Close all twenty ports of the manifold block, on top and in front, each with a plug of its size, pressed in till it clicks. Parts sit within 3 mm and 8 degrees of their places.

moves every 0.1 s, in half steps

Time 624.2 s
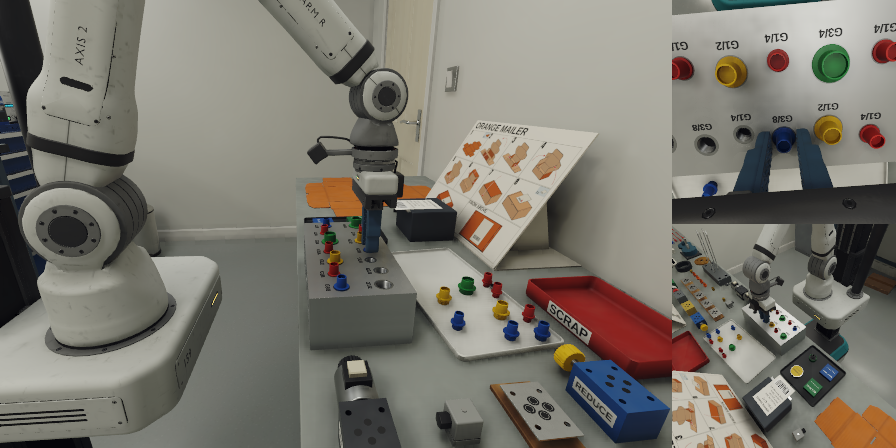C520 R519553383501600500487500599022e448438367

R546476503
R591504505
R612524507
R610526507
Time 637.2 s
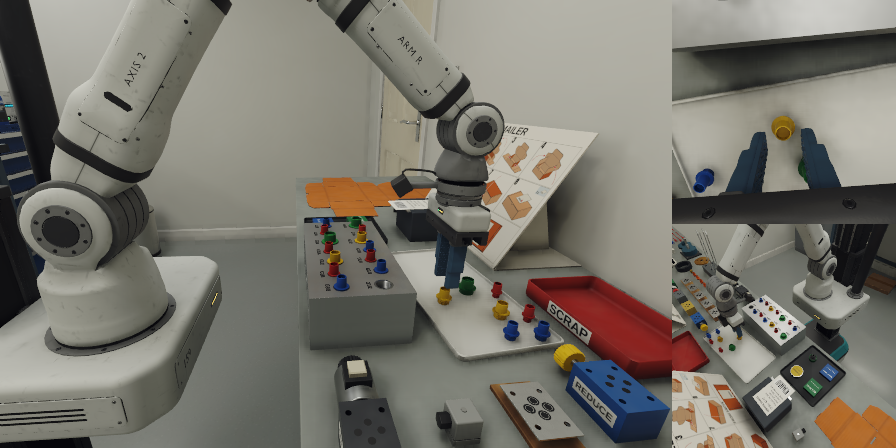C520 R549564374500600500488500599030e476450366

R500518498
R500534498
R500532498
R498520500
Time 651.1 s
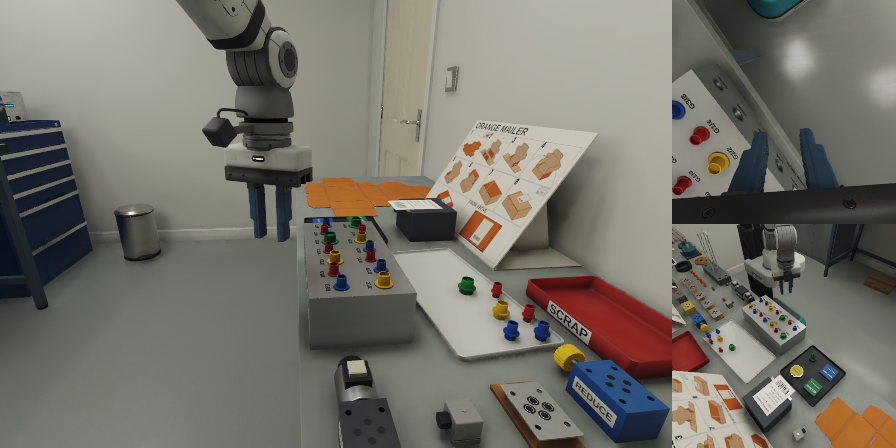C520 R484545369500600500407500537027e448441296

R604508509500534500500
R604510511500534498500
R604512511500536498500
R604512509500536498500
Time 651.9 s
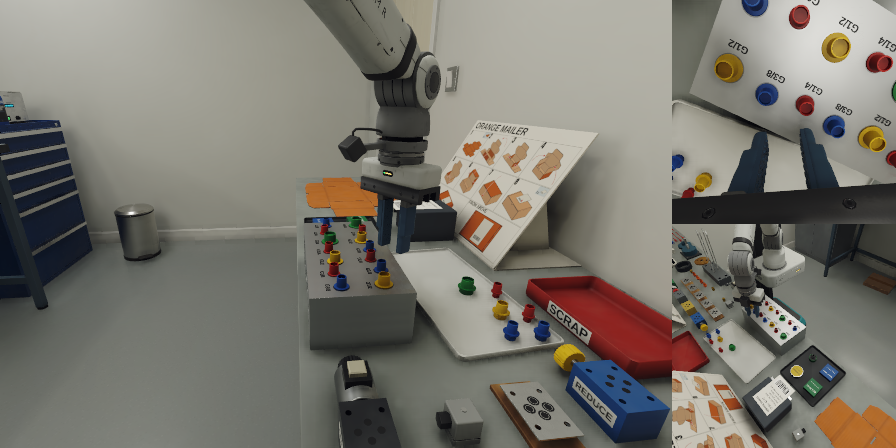C520 R530550374499600500439500579027e473454310

R602520509500536498500
R602522509500536498500
R602526509500534498500
R600528509502534498500
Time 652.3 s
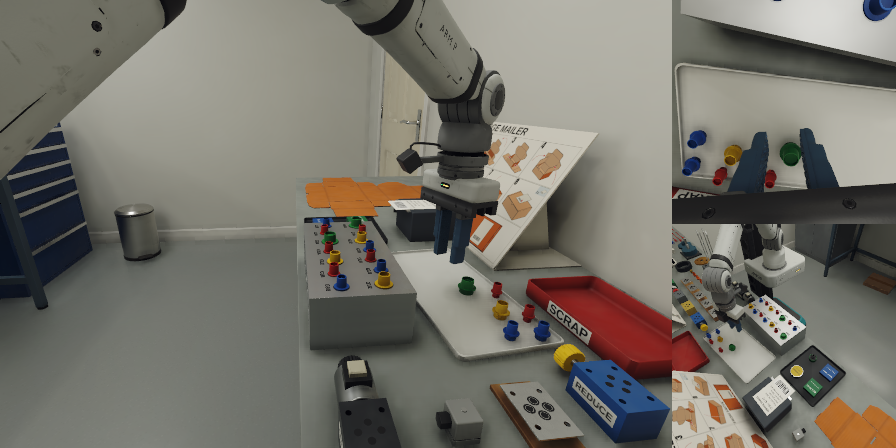C520 R552555376500600499463500593027e487466316

R598532510502536500500
R594536509500534500500
R579538506500528498500
R554534505500520498500
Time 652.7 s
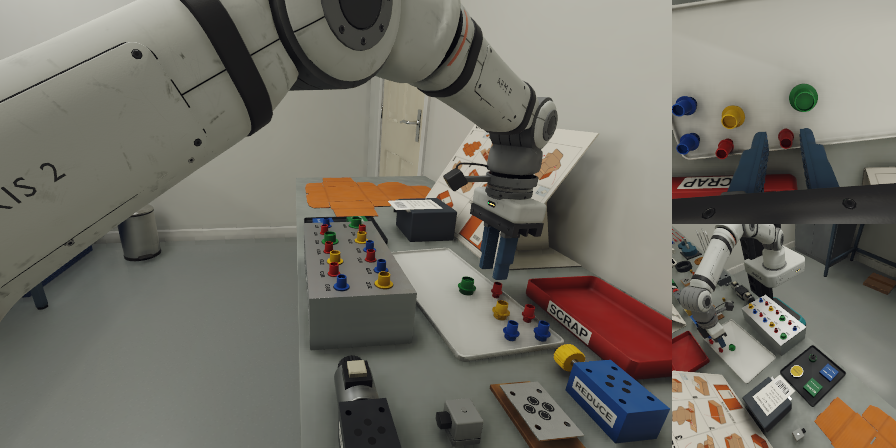C520 R571563378500600500485500599027e500484320

R527518502
R509506502
hold
R500500500
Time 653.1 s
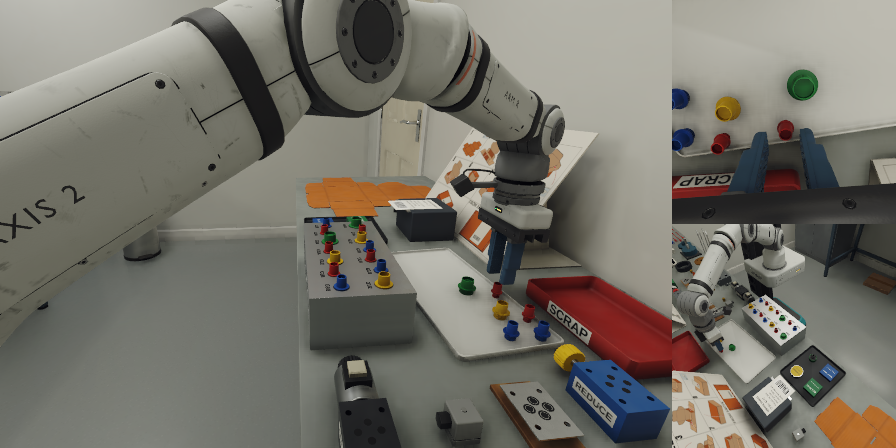C520 R573564379500600500487500599027e503488321

hold
R500502500500502500500
R500516502
R500530502
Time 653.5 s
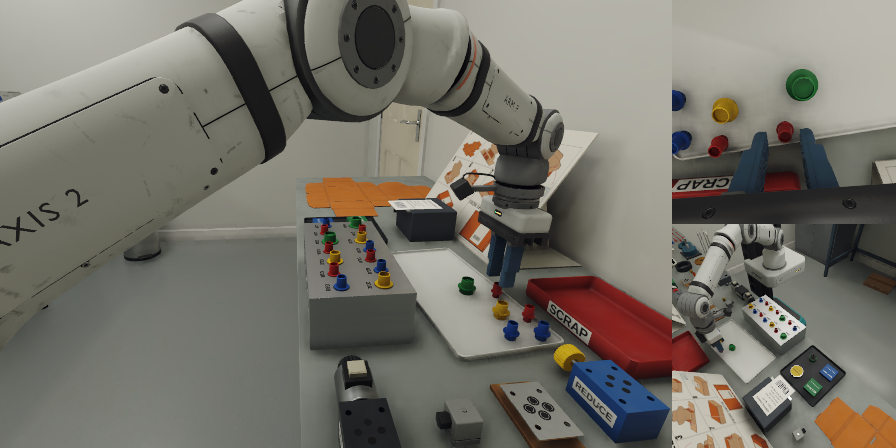C520 R573567379500600500488500599027e503489321

R500530502
R500518500
R500508500
hold
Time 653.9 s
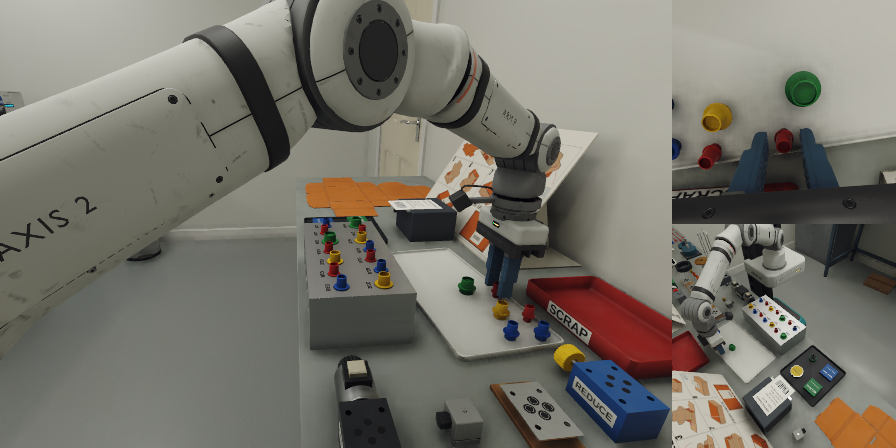C520 R573570379500600500488500599027e504491322

hold
R500500500502500500473
hold
R500498498500500500500
hold
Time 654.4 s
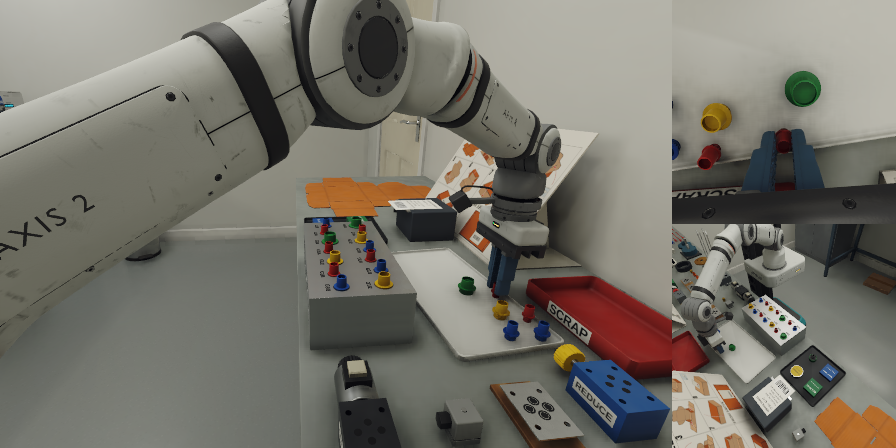C520 R573570379500600500488500599012e504490322

hold
R500500500
R500484498503498497500
R498454492510494492500
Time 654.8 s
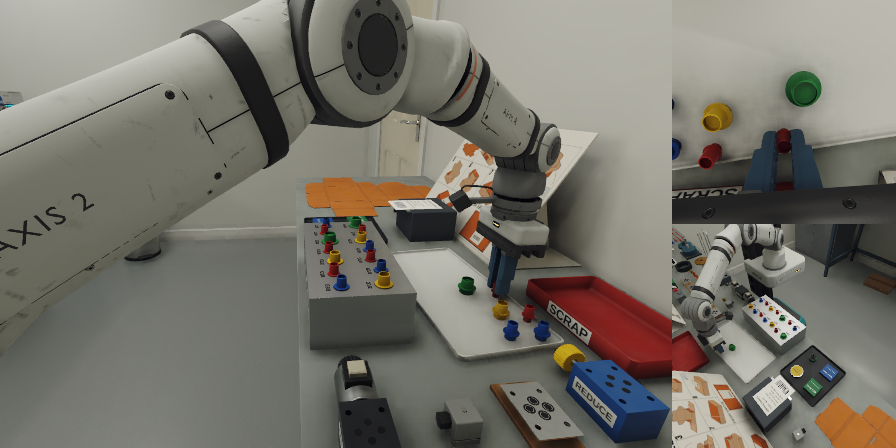C520 R573570379501600501487499599012e503489321

R499424484516490486500
R500410473521488481500
R500414469522486479500
R489422466524486477500
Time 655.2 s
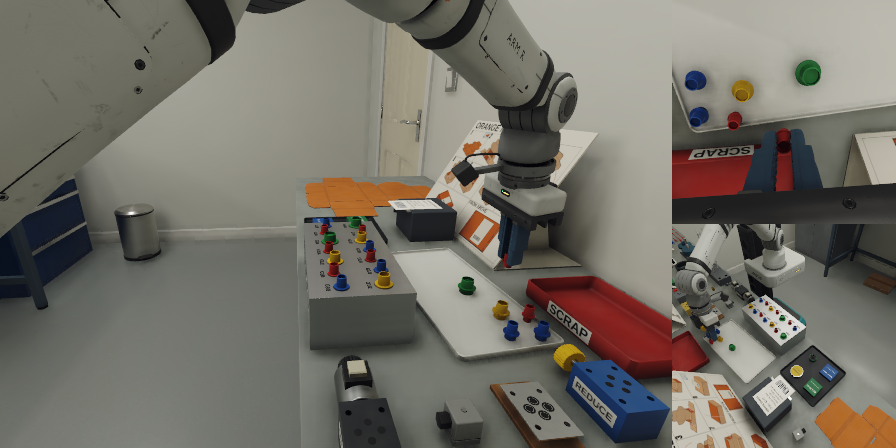C520 R573552374513598516478487597012e495469311

R475444469523488475500
R461474471523488473500
R446500479522490471500
R433516482522492471500
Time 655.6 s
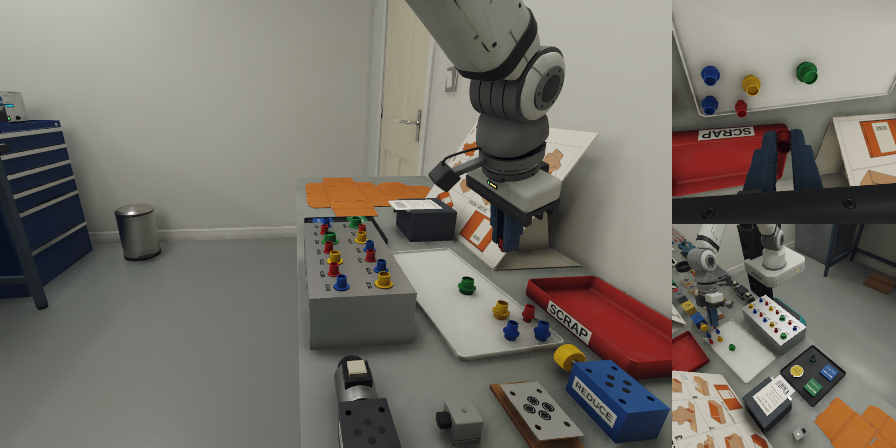C520 R566545368528590533467477591012e481453299

R421520482518496468500
R413520486513500467500
R421512492508504470500
R445506491502506479500
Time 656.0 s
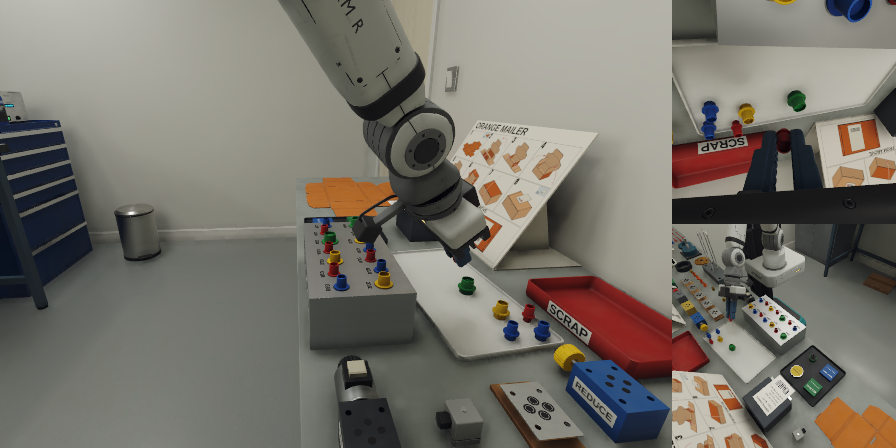C520 R547549365549575545459475588012e466444293

R462500494499504486500
R467498497498506488500
R465498497499506488500
R461498498499506486500
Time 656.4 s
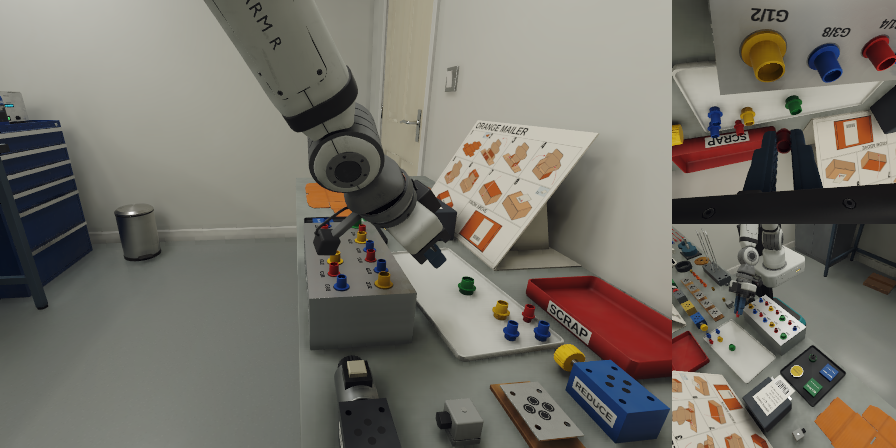C520 R539549363559569542460479589012e460442292

R440492498497508478500
R413486496496512470500
R398484493495516468500
R398486491495516466500
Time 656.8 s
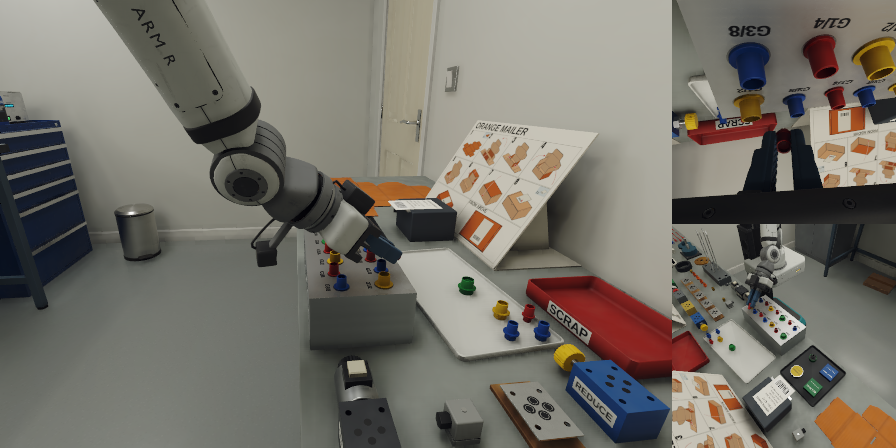C520 R522546362574557535465488593012e450440293

R398492489497514466500
R397498487501514465500
R398510483502512463500
R404526479502512463500
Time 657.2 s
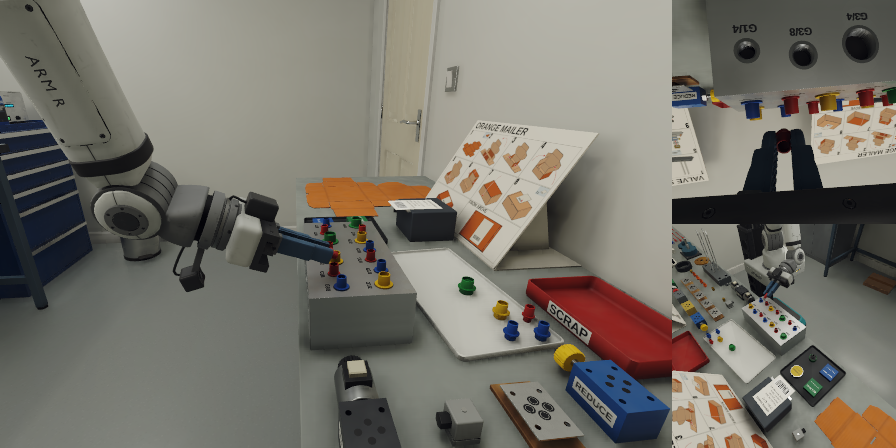C520 R500546358590535527473497596012e440443303

R417550475502512463500
R437566472502514463500
R466572476505516464500
R492564481506516468500
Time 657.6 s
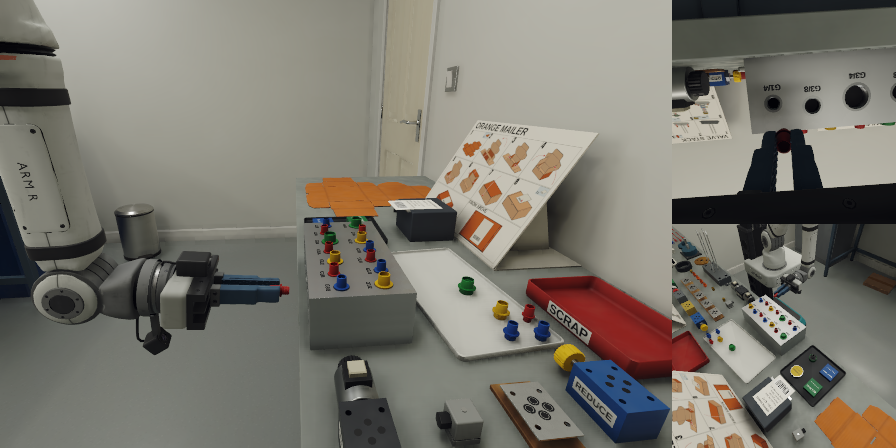C520 R486559352598509517483500599012e429462333

R504538489504510481500
R503514495501504494500
hold
R500500502
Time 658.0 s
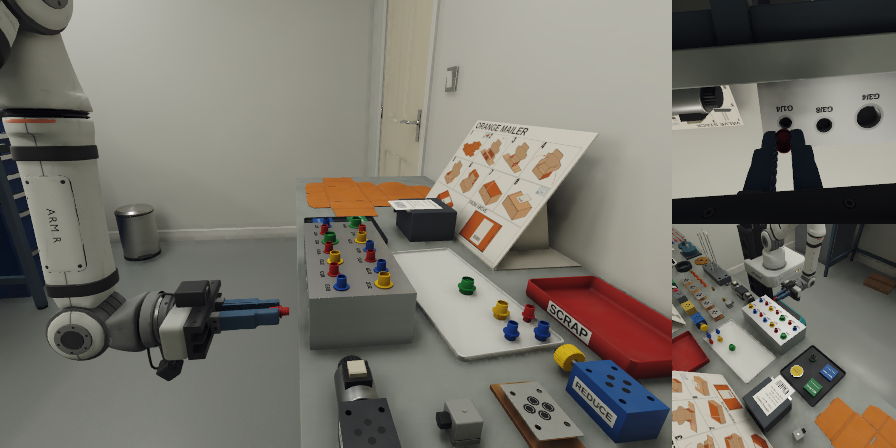C520 R486564351599500512488500599012e428472343

R503500503
R519498504
R536498505
R535500503
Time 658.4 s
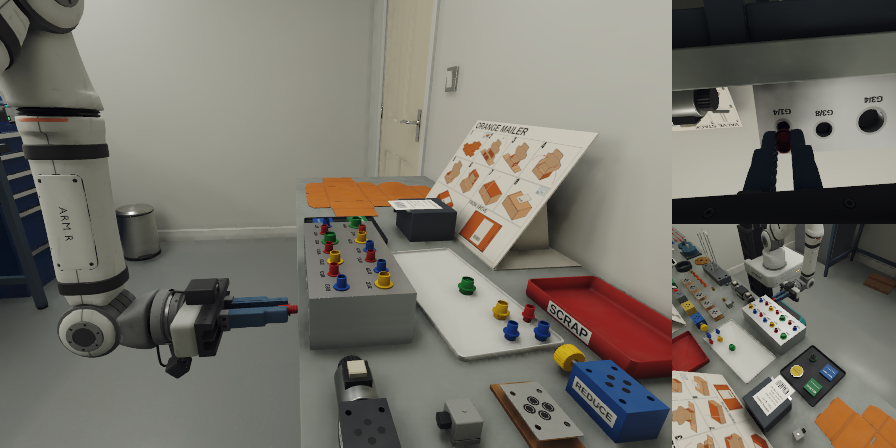C520 R489563352599500512488500599012e432471342

R525500503
R523500503
R528500504
R523500503
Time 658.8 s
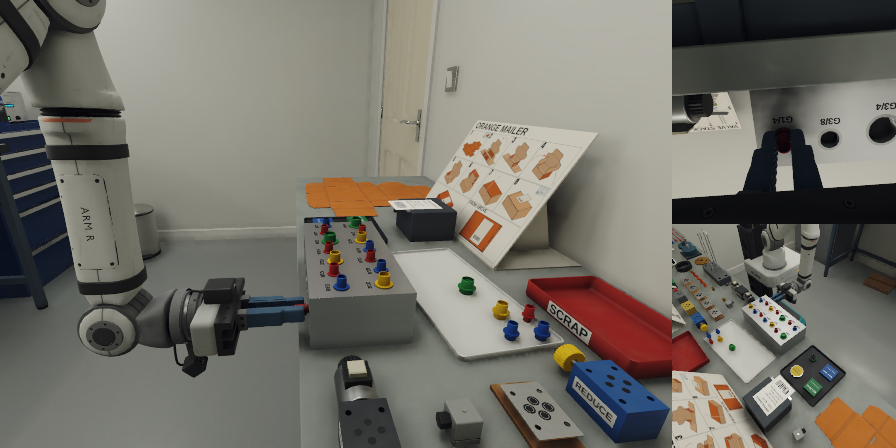C520 R495563352599500512488500599012e437472342

hold
hold
R507500503
R502500502500500502510
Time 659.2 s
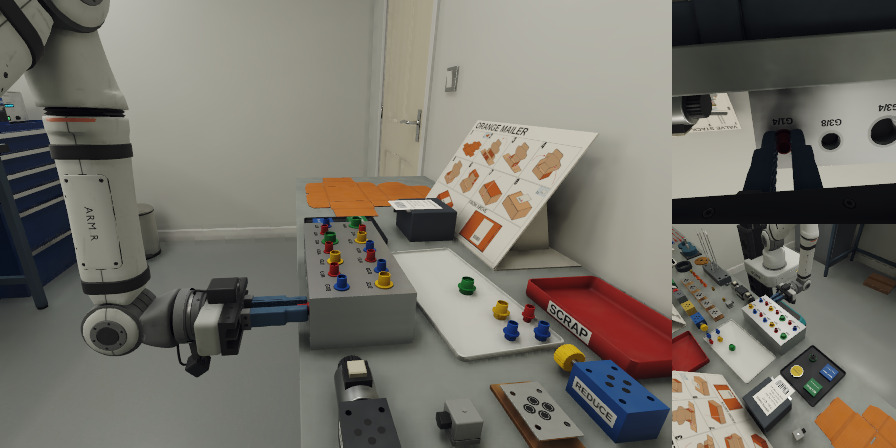C520 R496563352599500512488500599012e437471342

hold
hold
R502500500
R496500499
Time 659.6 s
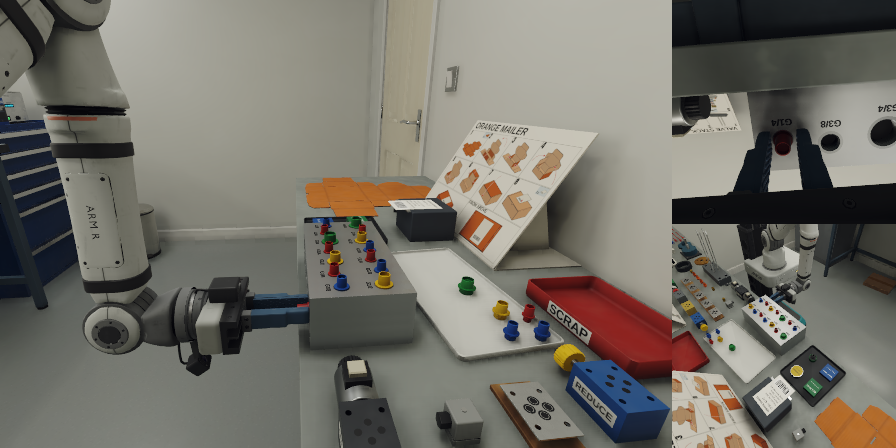C520 R496563353599501512488500599022e438471342

R475500497
R460494496500500502505
R472462502501496514500
R497430507500492529500
